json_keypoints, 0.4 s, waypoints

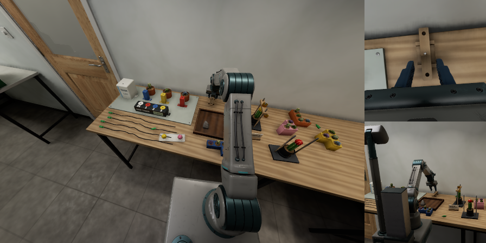R 787 12 76, 41 -7 -91, -16 -99 0, 42. Base. Camera 0 159 682, 64 8 -77, 12 -99 0
{"arm": {"points": [737.1, 19.5, 185.0, 791.8, 42.4, 76.1, 781.6, -19.3, 75.9]}, "base": [0.0, 0.0, 0.000]}

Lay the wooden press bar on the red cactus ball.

{"arm": {"points": [763.0, 13.4, 134.4, 817.7, 36.8, 25.6, 808.0, -24.9, 25.4]}, "base": [-0.1, 0.0, 0.000]}
